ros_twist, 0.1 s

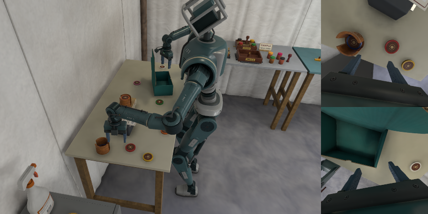R 298 -360 155, 0 1 -100, 71 -71 -1, 78. L 436 451 104, 2 1 -100, -98 -18 -2, 76. Base. Camera 79 1256 1011, 12 -78 -62, -98 -17 3

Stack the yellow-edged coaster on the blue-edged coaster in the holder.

right_twist: {linear: {x: 0.000, y: 0.000, z: 0.000}, angular: {x: 0.00, y: 0.00, z: 0.00}}
right_gripper: {position: 0.078}
left_twist: {linear: {x: -0.237, y: 0.001, z: -0.074}, angular: {x: 0.00, y: 0.00, z: 0.00}}
left_gripper: {position: 0.076}
cmd_vel: {linear: {x: 0.000, y: 0.000}, angular: {z: 0.00}}
